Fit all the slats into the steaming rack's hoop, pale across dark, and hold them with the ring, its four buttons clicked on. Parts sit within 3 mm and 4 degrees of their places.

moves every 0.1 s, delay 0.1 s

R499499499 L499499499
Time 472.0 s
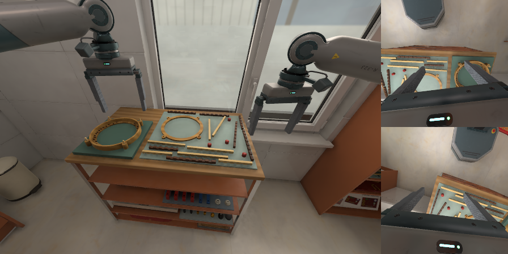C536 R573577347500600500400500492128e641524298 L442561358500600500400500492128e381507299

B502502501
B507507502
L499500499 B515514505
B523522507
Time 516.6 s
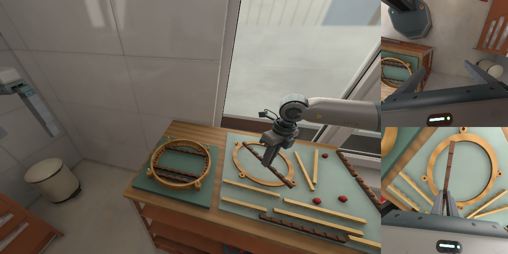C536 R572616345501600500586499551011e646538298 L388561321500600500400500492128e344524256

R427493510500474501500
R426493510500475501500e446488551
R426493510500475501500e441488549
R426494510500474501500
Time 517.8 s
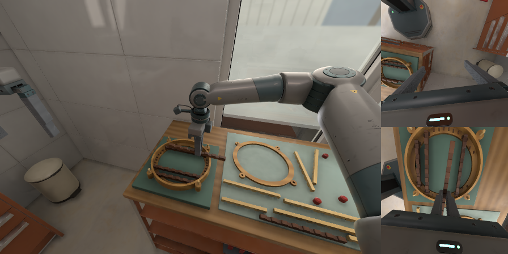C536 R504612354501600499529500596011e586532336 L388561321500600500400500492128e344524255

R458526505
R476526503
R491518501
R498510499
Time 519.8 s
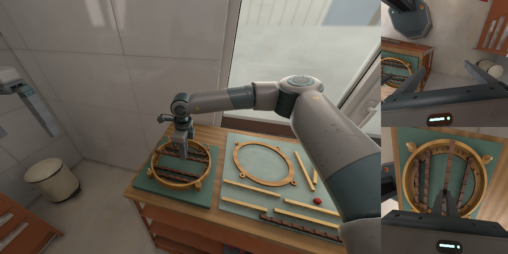C536 R494622355500600500526500597011e576539339 L388561321500600500400500492128e344524255

R501506499
R501507499
R501507499
R501507499
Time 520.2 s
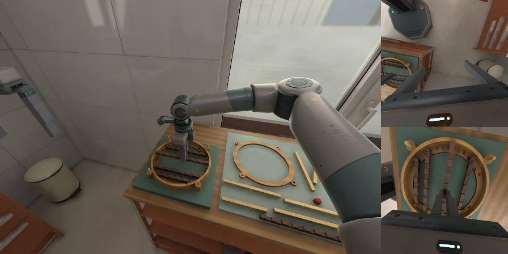C536 R494625355500600500526500597011e576541339 L388561321500600500400500492128e344524255

R501506499
R501506499
R501506499
R501507499
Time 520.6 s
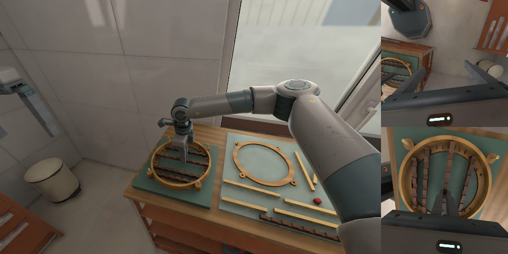C536 R494627355500600500526500597011e576542339 L388561321500600500400500492128e344524255

hold
hold
hold
hold
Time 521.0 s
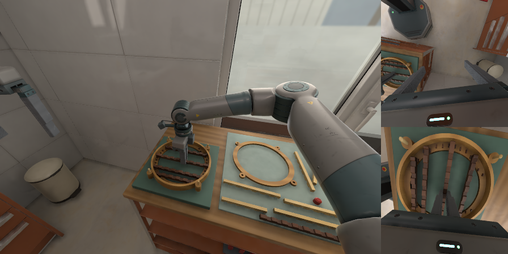C536 R494629355500600500526500597011e576543339 L388561321500600500400500492128e344524255

R500499499
R500499500
hold
R500499499500500500510
hold
R501499499
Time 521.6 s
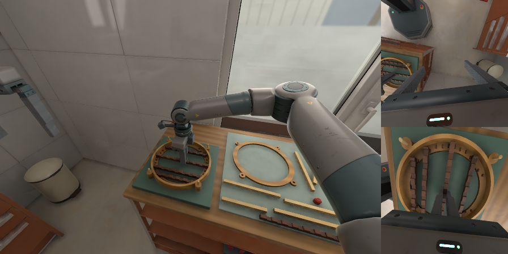C536 R493629355500600500526500597021e575543339 L388561321500600500400500492128e344524255

hold
R501497499
R502487499
R506476498
R522470493500502500500e521480494
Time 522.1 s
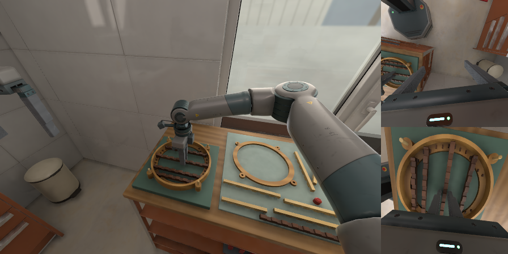C536 R494627355500600500526500597021e576541339 L388561321500600500400500492128e344524255

R540470488500504500500e538479490
R557479483500507500500e555482485
R567489480500509500500
R571497479499513500500
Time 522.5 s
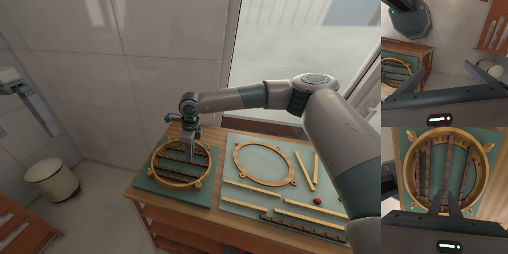C536 R506619352500600501530500595021e591535335 L389561321500600500400500492128e345524255

R571500479499516500500
R571501479499519500500
R571502478500520499500
R572502478500521499500e564502462
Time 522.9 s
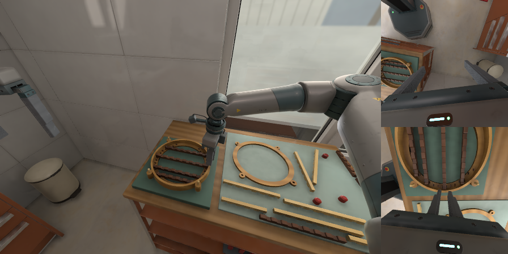C536 R531619345499600500549500587021e613536326 L388561321501600500400500492128e344525255

R572502478500521499500e562503458
R571501478499521500500e562505453
R571502479499521500500e558507450
R571502479499521500500
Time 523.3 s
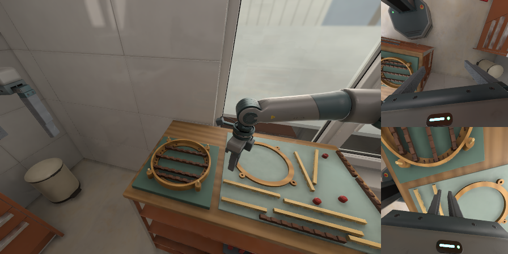C536 R551620339499600500566500575021e634537311 L388561321501600500400500492128e344525255

R571502479500521499500
R571502478500521499500
R571502478500521499500
R572502478500521499500
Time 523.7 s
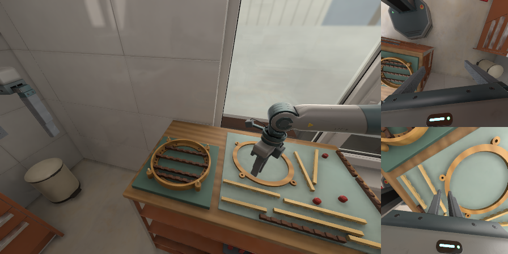C536 R574620333500600500582500558021e651542292 L388561321500600500400500492128e344525255

R571502479500521500500
R571501478500521500500
R571501478500521500500
R571501478499521499500
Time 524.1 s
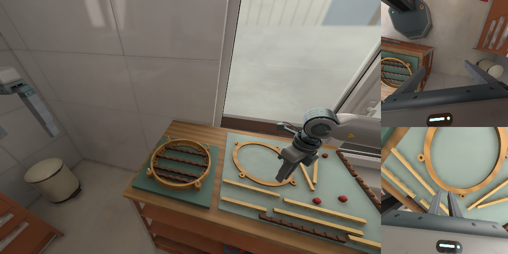C536 R597621327499600501593501537021e663549268 L388561321500600500400500492128e344525256

R571502478499521499500
R571502478499521499500
R571502479500521499500
R571502478500521499500e505519445
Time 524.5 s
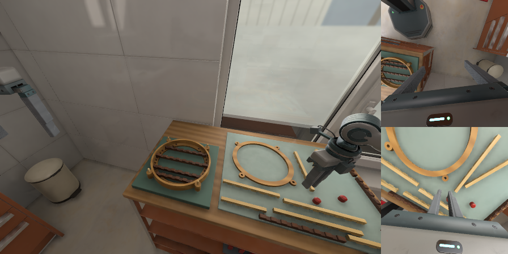C536 R623622320499600500599501511021e668555248 L388561321500600500400500492128e344525256

R571502478500520499500e502519450
R570502478500520499500e500520456
R570502479500519499500
R570503478500517499500
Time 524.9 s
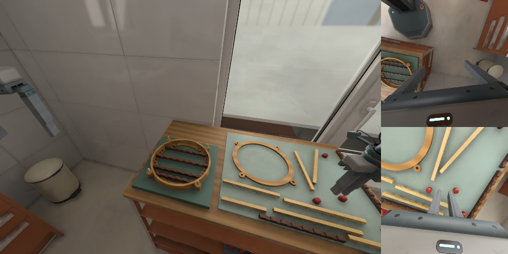C536 R645623314499600500599501488021e669561232 L388561321500600500400500492128e344525256

R570502478500514499500
R569504479500510499500e497510475
R564507480500507499500
R548512485
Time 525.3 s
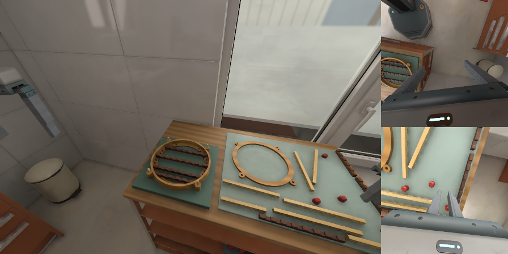C536 R665624308499600500597501476021e668565223 L388561321500600500400500492128e344525256

R530515490500502499500
R514512495
R505507498
hold
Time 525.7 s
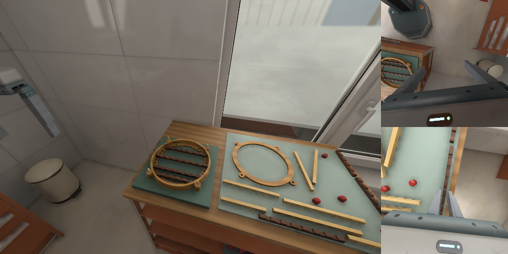C536 R675629305499600500596501473021e667565221 L388561321500600500400500492128e344525256

R500500499
hold
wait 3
R498498500
hold
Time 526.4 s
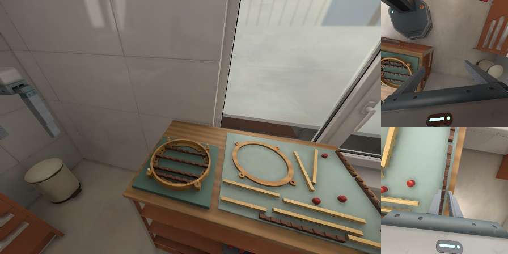C536 R676629305500600500596500473021e667565221 L388561321500600500400500492128e344525256

hold
R498499499
R499499499
hold
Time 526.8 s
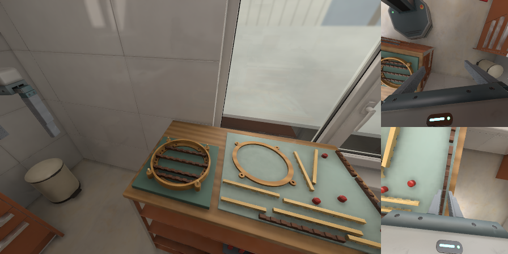C536 R675629306500600500596500473021e667565221 L388561321500600500400500492128e344525256

hold
R499506499
R498513499
R498517499
R499515499
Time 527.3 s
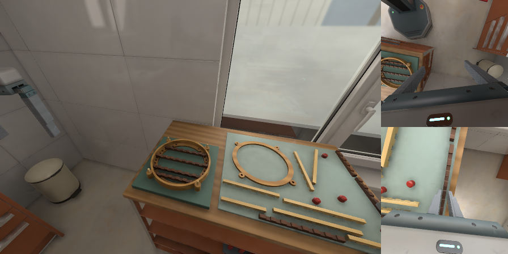C536 R675632305500600500596500473021e667565221 L388561321500600500400500492128e344525256

R499510499
hold
hold
hold
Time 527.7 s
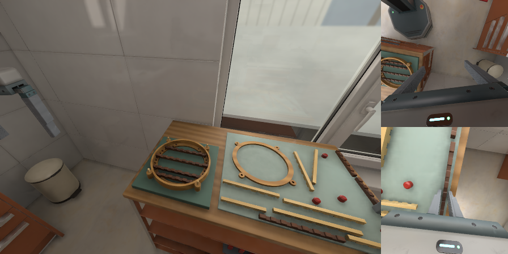C536 R675635305500600500596500473021e667565221 L388561321500600500400500492128e344525256

R500499499500500500479
hold
hold
hold
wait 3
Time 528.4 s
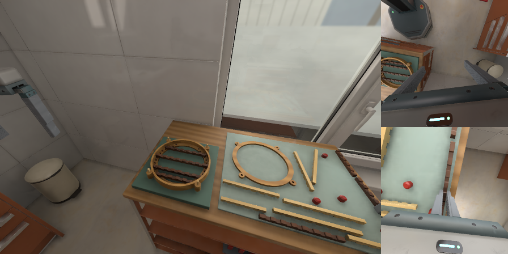C536 R675635305500600500596500473011e667565221 L388561321500600500400500492128e344525256

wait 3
R499487499e500503502
R496477500
R478474506
R458478513500498500500
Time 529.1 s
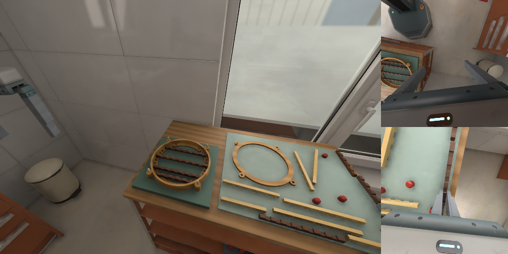C536 R671629306500600500596500473011e667565221 L388561321500600500400500492128e344525256

R441485519500495500500e503493522
R433490521500491500500e503491529
R431493522500487500500e503490533
R431494522500484501500
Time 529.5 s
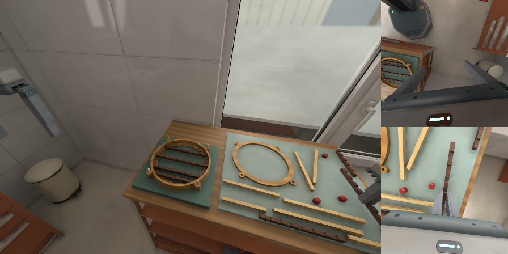C536 R651626313501600500599499483011e668563228 L388561321500600500400500492128e344525256

R431495521500482501500
R430495521500480501500
R430495522500479501500
R430495522500478501500
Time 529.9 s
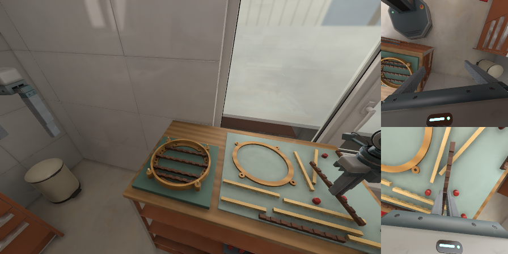C536 R631625319501600500600499502011e668557243 L388561321500600500400500492128e344525256

R430495522500478501500
R430495522500478501500
R430495522500478501500e482477567
R430495522500478501500e478475568
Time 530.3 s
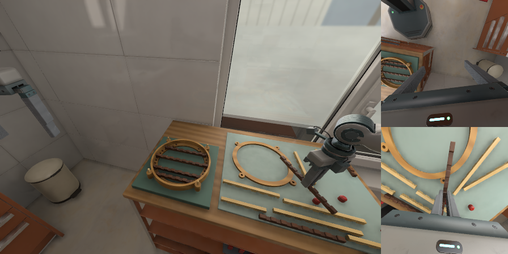C536 R609624327501600500596500527011e665550263 L388561321500600500400500492128e344525256

R430494522500478501500
R430494521500478501500
R430494521500478500500
R430495521500478501500
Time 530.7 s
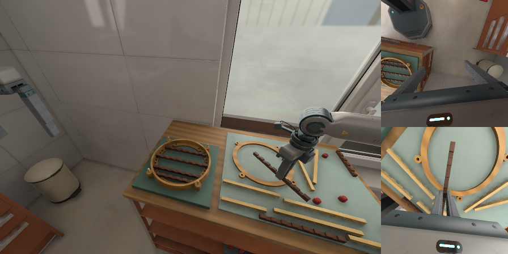C536 R587622334501600499587500550011e655543285 L388561321500600500400500492128e344524256

R431495522500478501500e454484565
R431496522501478501500e451485561
R431495522501478501500e446487559
R430495521501478501500e444489555
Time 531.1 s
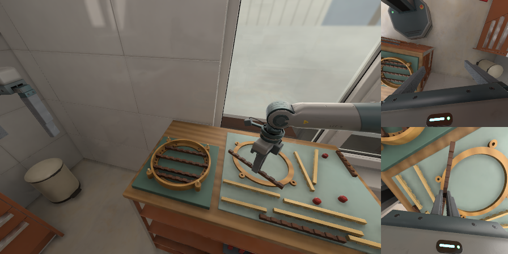C536 R562621342501600499570500572011e640538305 L388561321500600500400500492128e344524255

R430495521500478501500
R431495521500478501500
R431495521500478501500
R431495522501479500500
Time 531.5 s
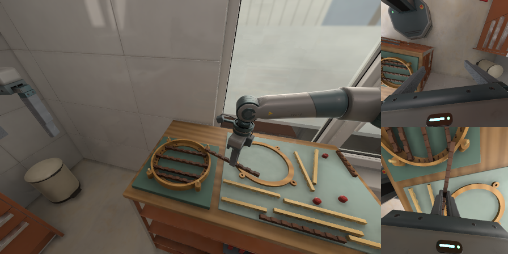C536 R539619349501600499550501587011e621535321 L388561321500600500400500492128e344524255

R431495522501480500500e435497536
R431495522501481500500e434497532
R432495521500484501500e433499528
R432495521500487501500
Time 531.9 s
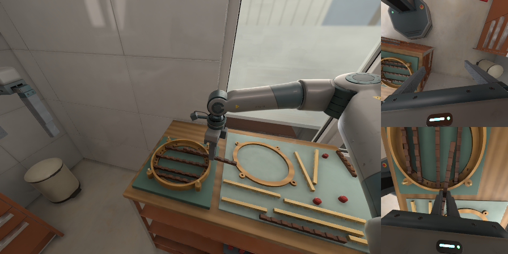C536 R520618355501600499533500594011e599534332 L388561321500600500400500492128e344525255

R434498521501491501500
R438501519
R453508515
R471512509501499501500
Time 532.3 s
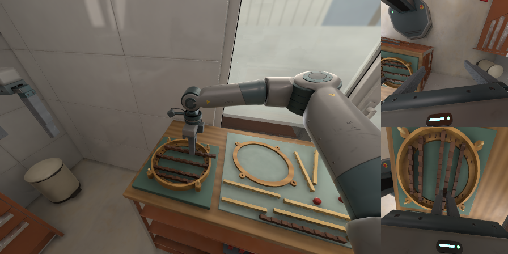C536 R498619362501600499526500597011e580536338 L388561321500600500400500492128e345524255

R487512504
hold
hold
hold
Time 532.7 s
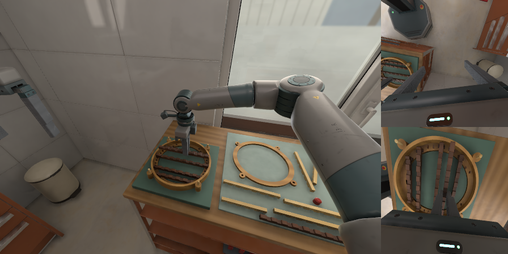C536 R496622362500600500525500597011e576538339 L389561321500600500400500492128e344524255

hold
hold
hold
R502499499
R503499499
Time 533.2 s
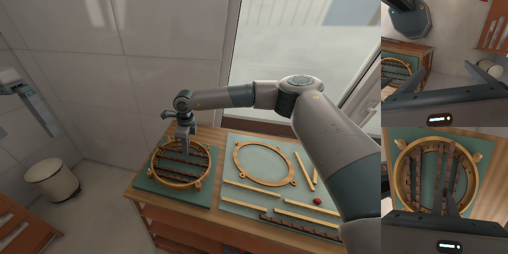C536 R496622362500600500525500597011e576538339 L388561321500600500400500492128e344524255

hold
hold
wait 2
R501501499
R501503498
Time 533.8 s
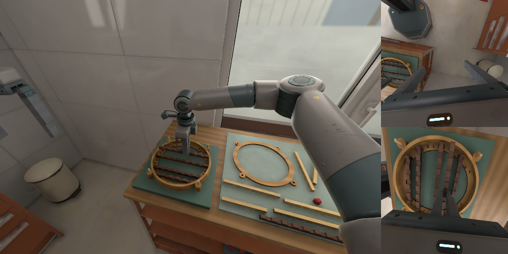C536 R496622362500600500525500597011e577538339 L388561321500600500400500492128e344524255

R501505498
R501505499
R501506500
R501506501
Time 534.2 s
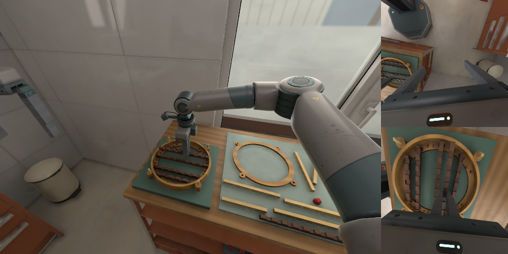C536 R496624362501600500525500597011e576540339 L388561321500600500400500492128e344524255

R501506501
R501506501
R501506500
R501507499
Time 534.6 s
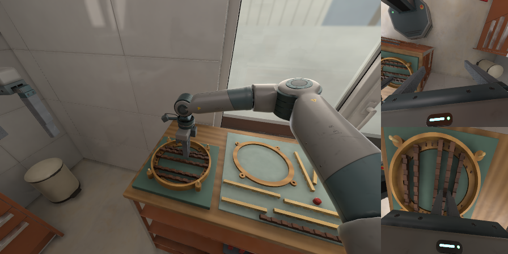C536 R496626363500600500525500597011e576541339 L388561321500600500400500492128e344524255

R501507499
R501507499
R501506499
hold
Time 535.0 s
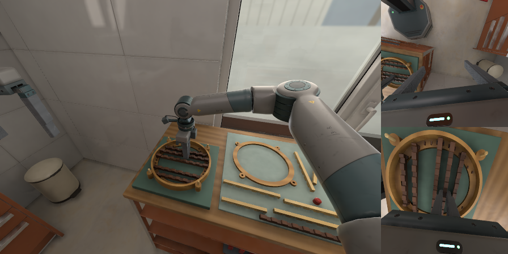C536 R496628363500600500525500597011e576543339 L388561321500600500400500492128e344524255

hold
hold
R501500499500501500510
hold
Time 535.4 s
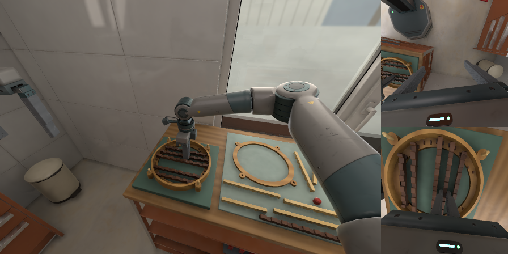C536 R496629363500600500526500597021e576543339 L388561321500600500400500492128e344525255

hold
R501499499500500500500
R501498499
R502489499
R504477499
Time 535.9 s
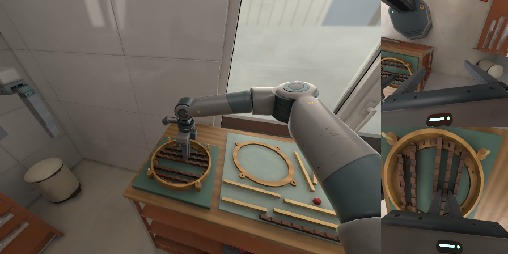C536 R496629363500600500526500597021e576543339 L388561321500600500400500492128e344525255

R520469499500501500500e516481495
R539468497500503500500e536479490
R558476497500506500500e552484486
R569487496500509500500e561491482
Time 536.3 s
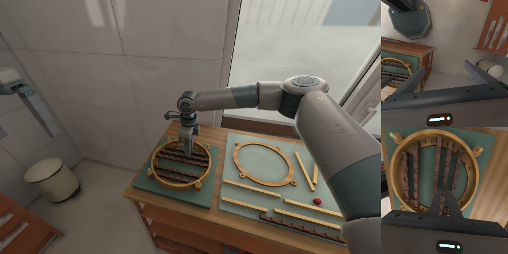C536 R504621363501600500528500596021e586536337 L389561321501600500400501492128e345524255

R574496496500513500500e564498479
R576500496500516500500e563501476
R576501496499519500500e562502473
R576502496499520500500e560503470
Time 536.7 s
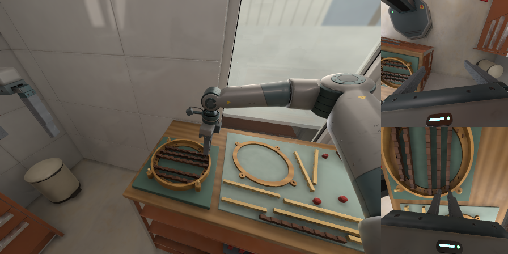C536 R529619362500600500544500590021e607535329 L388561321500600500400500492128e344525255

R576502495500521500500
R576502495500521499500
R576501495500522499500
R576501496500522500500
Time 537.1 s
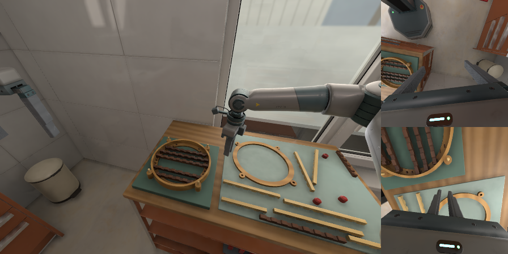C536 R551620361500600500561500579021e626537318 L388561321500600500400500492128e344525255

R576502496500522500500e546506460
R576502496500521500500e543507459
R575502496500521499500e538506460
R575502495500521499500e535508460
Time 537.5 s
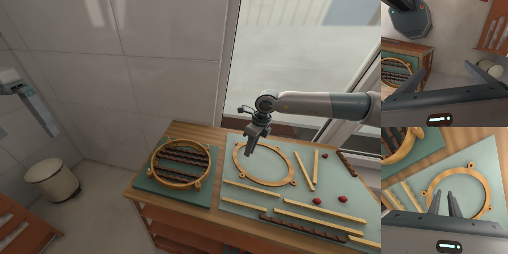C536 R575620361499600500578500562021e641539304 L388561321500600500400500492128e344525255

R575502495500522499500e533508459
R576501496500522500500e529508461
R576502495500522500500
R576502495500521500500
